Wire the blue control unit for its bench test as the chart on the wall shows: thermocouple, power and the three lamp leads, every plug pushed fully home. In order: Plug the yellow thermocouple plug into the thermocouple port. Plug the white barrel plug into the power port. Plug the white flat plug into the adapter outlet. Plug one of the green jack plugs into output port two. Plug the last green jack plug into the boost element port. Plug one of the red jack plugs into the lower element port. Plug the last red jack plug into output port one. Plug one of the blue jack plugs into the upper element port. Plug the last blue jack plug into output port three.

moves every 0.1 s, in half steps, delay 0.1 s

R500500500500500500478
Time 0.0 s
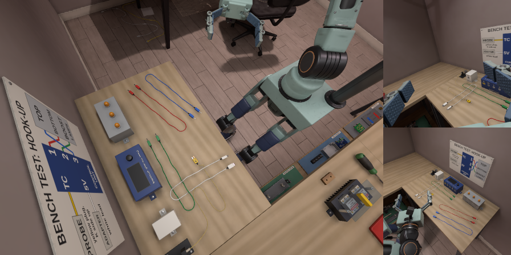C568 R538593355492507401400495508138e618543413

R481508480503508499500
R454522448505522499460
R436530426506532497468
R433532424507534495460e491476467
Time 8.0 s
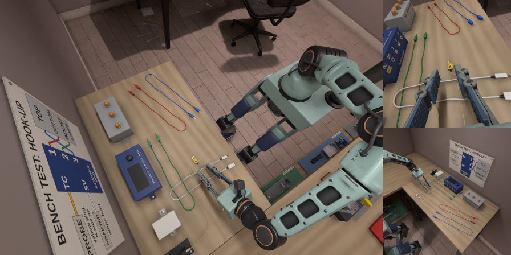C568 R526670267452561563580500560034e606575275

R482532531500506500500e464504507
R478538538501506498500e457508507
R479536536501506498500e458508508
R483534529e462508510
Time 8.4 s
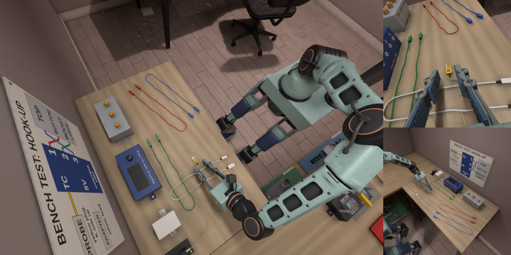C568 R523677274455561565582499557034e600576276

R487532523498502499500e467508509
R491526516e476508505
R495520509
R497512505
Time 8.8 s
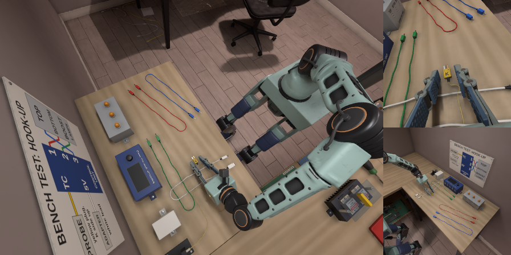C568 R520682278456561566583500556034e593578278

R498514503500500500490
R498514503500500500490
R498514503500500500490
R496512502498500499490
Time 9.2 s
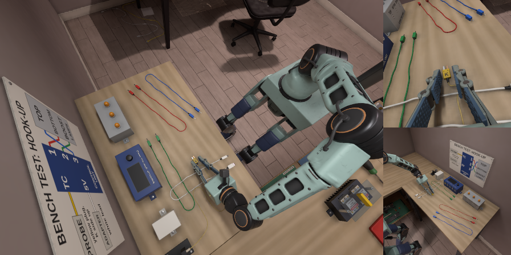C568 R520682278456560567583499555025e592579277

R496512502498500499490
R496512502498500499490
R496512502498500499490
R497512501498500499492
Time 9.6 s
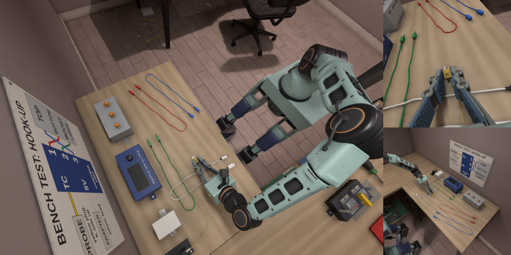C568 R520682278456560567584499555016e592579277

R497512501498500499492
R497512501498498499492
hold
hold
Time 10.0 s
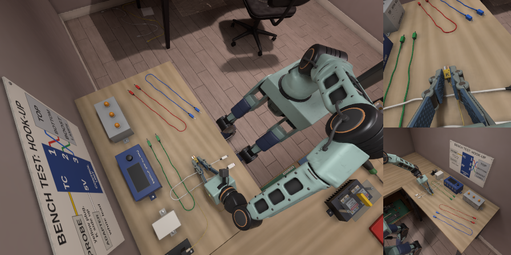C568 R520682278456560567583499555015e592579277

R497478501498498499500
R496448500498492499500
R492442498498480499500
R487464495500470500500
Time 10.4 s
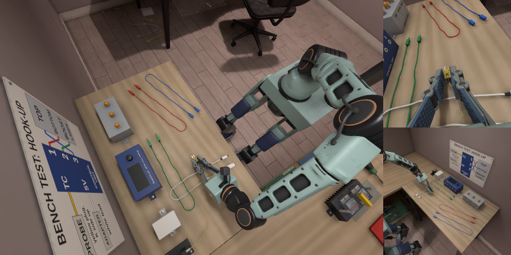C568 R519676278453561564581500559015e594573279

R483480493502464501500
R482488494500462500500
R484492495500464500500
R484494495500464500500
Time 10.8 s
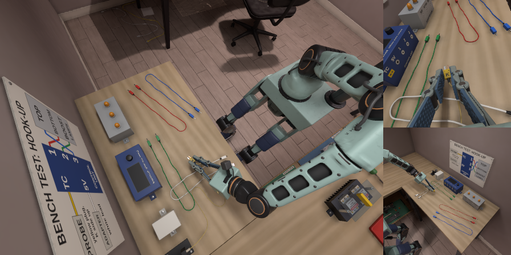C568 R515672277438561549562500579015e599564283

R485494494500464500500
R487496495500464500500
R485496494500462500500
R485498494500464500500
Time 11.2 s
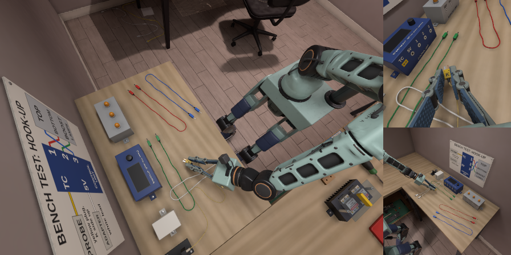C568 R512671276427561530537500593015e604558286

R485498494500464500500e536494498
R484498495500464500500e539500492
R488498497500466500500e520496498
R488502500500466500500e474478522
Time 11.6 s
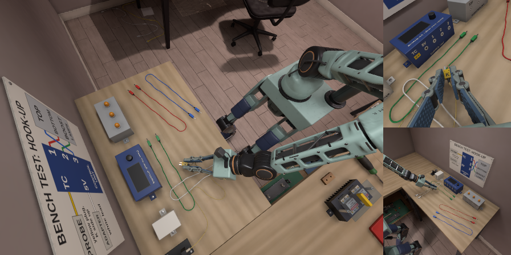C568 R508670275421561508511500599015e611556286

R488504500501468498500e419458557
R487504495499470497500e391454580
R485500489498468499500e396464585
R485498489498464499500e402474587
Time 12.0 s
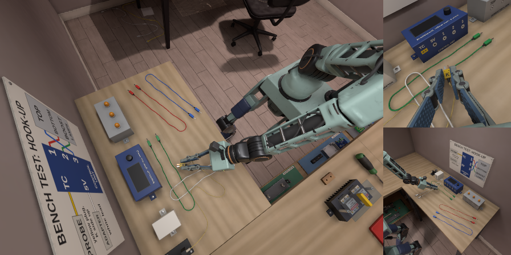C568 R506670274422562490488500599015e598549296

R483498490498462499500e412484585
R480502491498462499500e420492583
R479508488500462500500e426504573
R471514483500468500500e430516561
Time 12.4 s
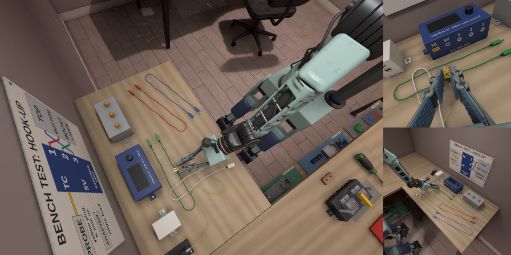C568 R502670272427561469462501592015e579546313

R464518482500476500500e436524546
R463516481e450526531
R471512483e468520516
R483506490e484512507
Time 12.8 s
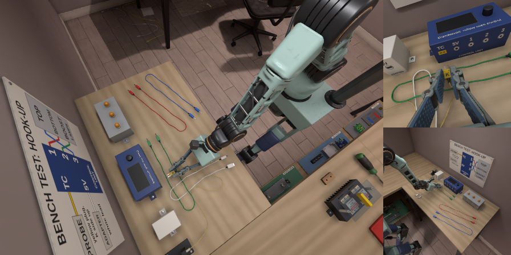C568 R495673268432561459449501586015e566550323

Re496504502
hold
hold
R492492493499498502500
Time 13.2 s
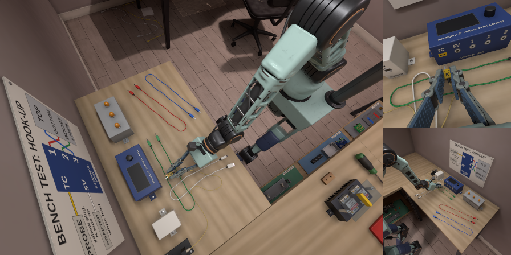C568 R493674267432561459449501586015e564551324

R484484488e490500517
R481488489499498502500e486502520
R483494490e488506514
R491500492
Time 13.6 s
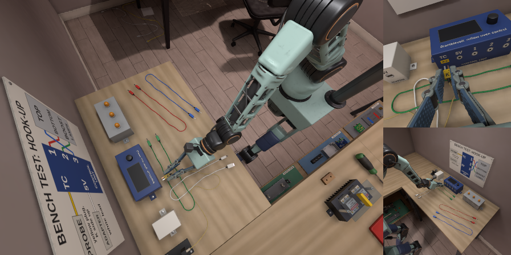C568 R490671265432560458448501585015e563551326

hold
hold
hold
R493500496
R486498492e494506503
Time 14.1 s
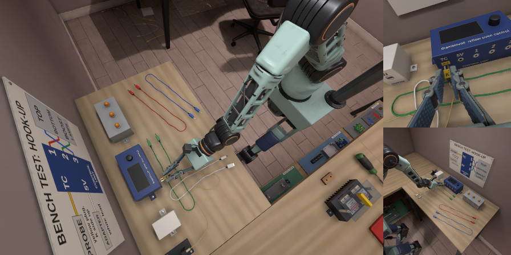C568 R489671264432560458448501585015e562552327

R484500491e490508506
R486500492e490508506
R490500494e494504503
R491500495500500500500e496504502
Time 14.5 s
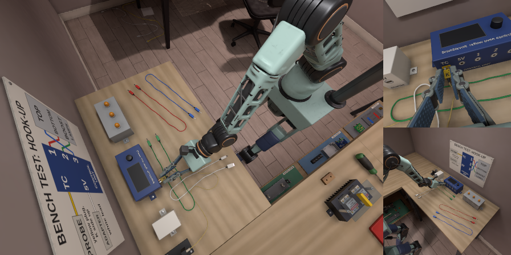C568 R487671263432560458448501585015e560553328

Re497502501
hold
hold
R488498493e492508502
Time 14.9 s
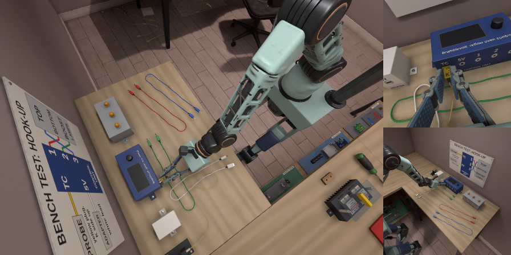C568 R487671263432561458448501585015e560553328

R481496489498500503500e487512506
R476496486497500505500e485514505
R472494484e485514505
R474492485e488512505
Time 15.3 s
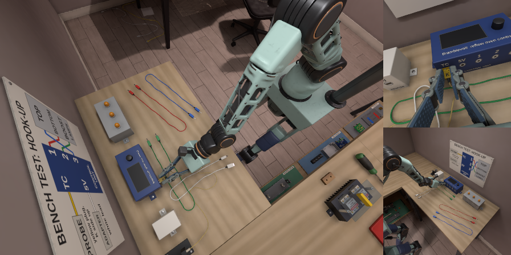C568 R486671262432561458448501585015e559554329

Re492510502
R484494491
R491496495
R497498498498500503500
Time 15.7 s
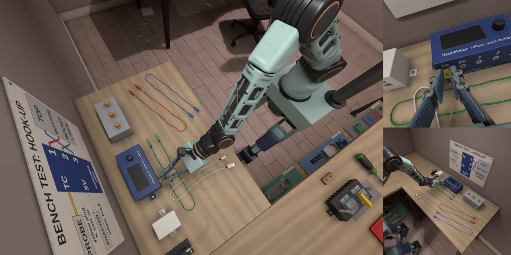C568 R485671262432561458448501585015e558555330

R502498501500500500500
R503500502
hold
hold
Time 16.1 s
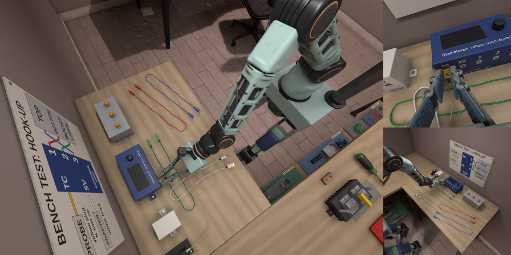C568 R485671262432560458448501585015e558555330

R503500502500500500514
hold
hold
hold
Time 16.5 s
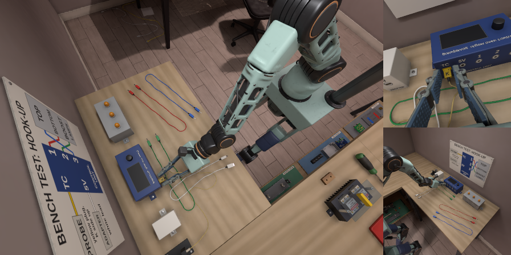C568 R486671262432560458448501585030e558555331

R509492505
R523476513
R538460522
R550448529
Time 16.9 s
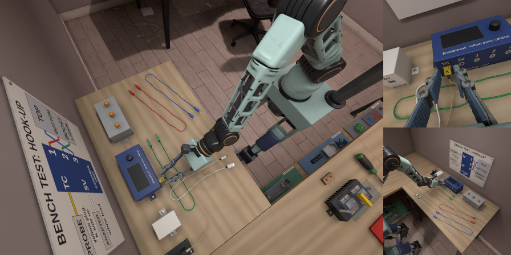C568 R489668264432560458448501585029e560552332

R543456525
R520480514
R503498502
hold
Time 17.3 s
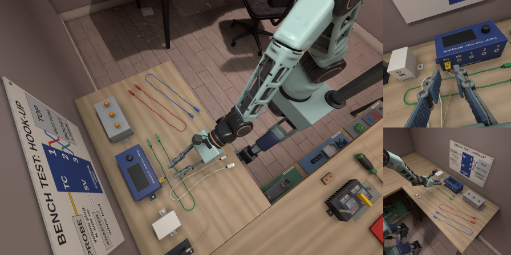C568 R496661268432560458448501585029e568543336

hold
hold
R504502500501484498500e485504535
R511504502501468498500e468510576
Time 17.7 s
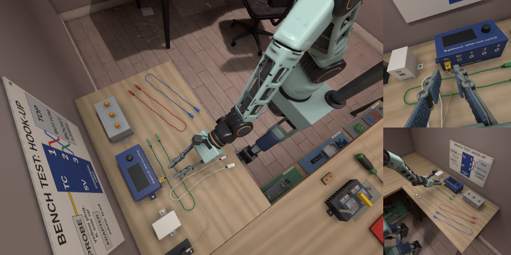C568 R496661268433560457447500585029e568543336

R511502504501462498500e462518594
R514502499501462498500e463526601
R514502499501462498500e464534602
R513502501501460498500
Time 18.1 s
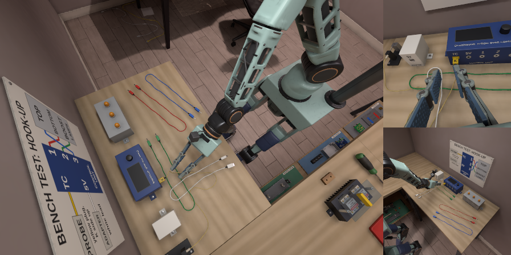C568 R499661268447562442426500567029e561547353

R513500501501460498500
R513502501499462497500
R515502502499462497500
R515502502500462500500
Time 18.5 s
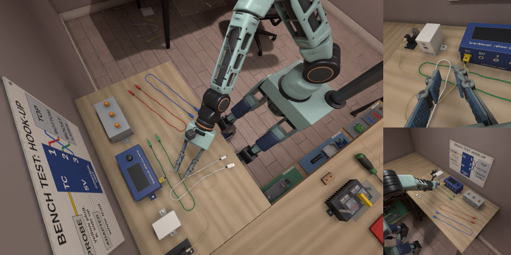C568 R502662269467563430410500543029e554556373

R513502501500462500500
R513502501501462498500
R513502501501462498500
R515502502501462498500
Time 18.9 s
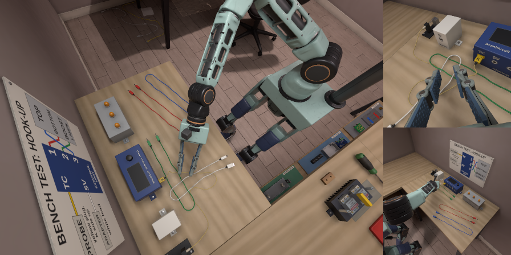C568 R505661269488564425401500516029e549573390

R515502502501462498500e481580526
R515502502500462500500
R515504502501462498500
R515502502501462498500
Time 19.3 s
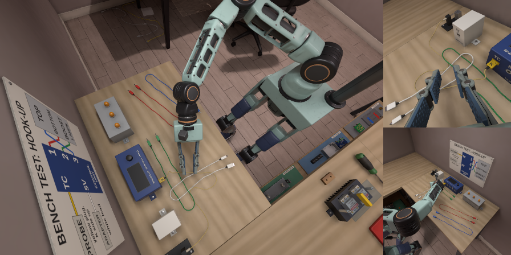C568 R508662270509565425401500487029e545590395

R515502502503462499500
R515502502502462501500
R513502501502462501500
R512500503502464501500e478528458
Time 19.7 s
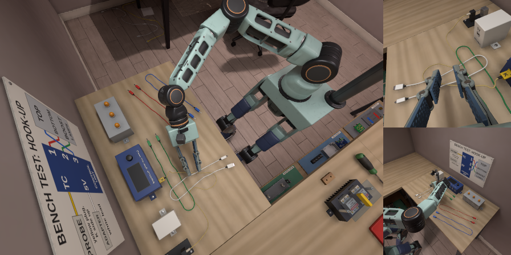C568 R511662271530566431409500459029e540598390

R514500504503464499500
R514502504503462499500
R513500501502462501500
R512500503502464501500
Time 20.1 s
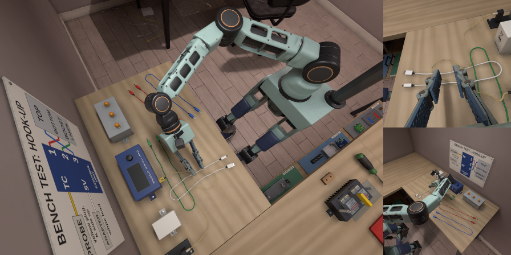C568 R514662271548567444424500435029e536603380

R511502504502464501500
R512502503502462501500
R514500504502462501500e490512434
R514500504502462501500e495514437
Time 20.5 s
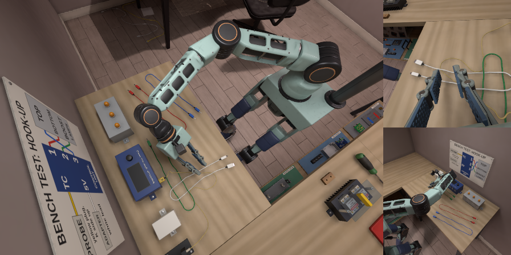C568 R517662272561568460445500416029e533604367

R511502504502462501500
R511500504502462501500
R511500504501464503500
R511500504501464503500
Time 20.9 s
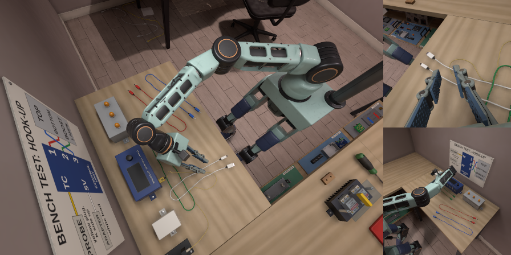C568 R519663273569569479471500404029e532607352

R512500503502462501500
R511502502502462501500
R511502504499462502500
R511500504499462502500e515488442
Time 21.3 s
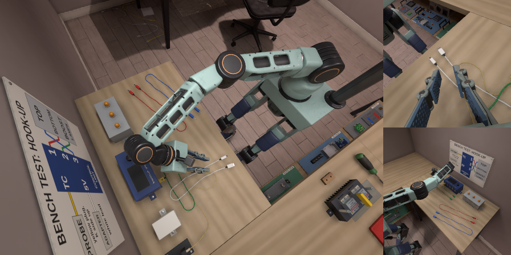C568 R522663274571570499499500400029e534607338

R511500504502462501500e523474437
R511504504501462503500e523466437
R515508506501464503500e521468452
R518514508499466502500e516476465
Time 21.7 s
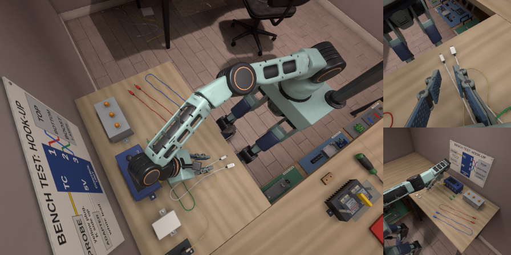C568 R525664275567571519527500404029e538603325

R525534512500472500500e507486488
R530550515500482500500
R519536511
hold
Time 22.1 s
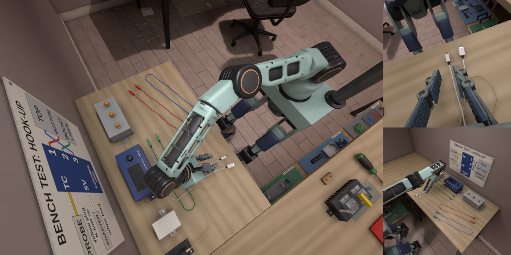C568 R531672277563572531544500410029e540599322

hold
hold
R519510507
R539520513
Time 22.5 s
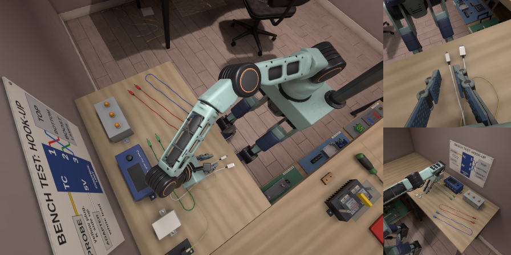C568 R531673277563572530544500410029e539599323

R547522518
R547522515
R537524512
R529524510
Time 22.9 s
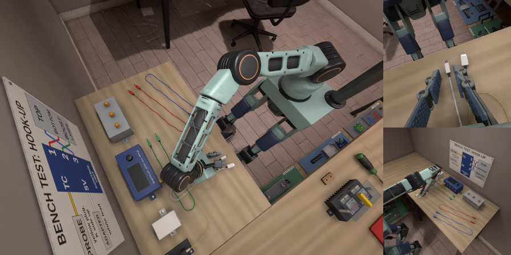C568 R541678281562572531544500410029e538594329

R518522506e495508513
R510518503
R503510502
R502510504502500501471
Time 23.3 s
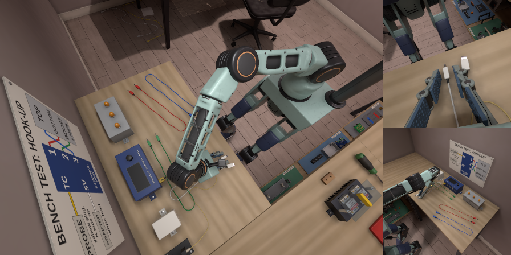C568 R544681282563572530544500410029e537594332

hold
hold
hold
hold
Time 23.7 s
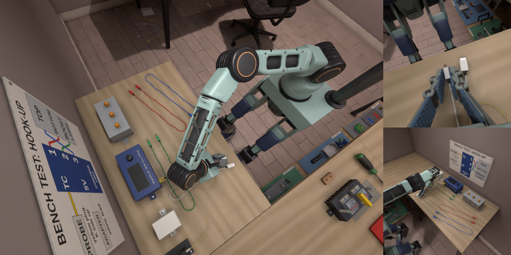C568 R545681281563572530544499410011e537594332

hold
hold
hold
R496474507502502501500
R493444505502506501500
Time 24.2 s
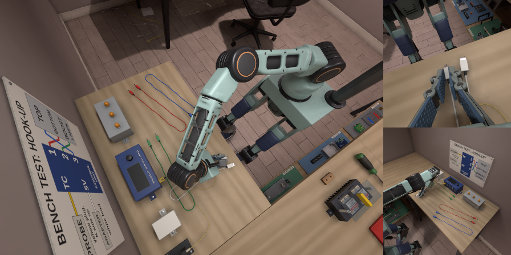C568 R545681281563572530543499410010e537594332

R489442498499518502500
R484462495500530500500
R480480498501536498500
R480490498500538500500e492496542
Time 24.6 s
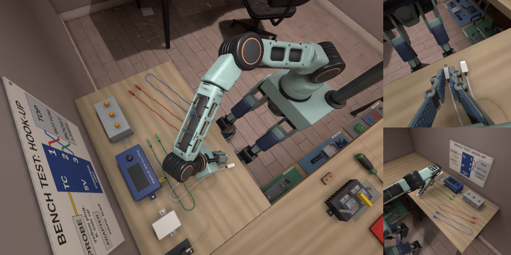C568 R542671282565572522531500405010e538587337

R481494496500538500500e495496545
R481498496500536500500e497496542
R481500496500536500500
R480500498499536502500
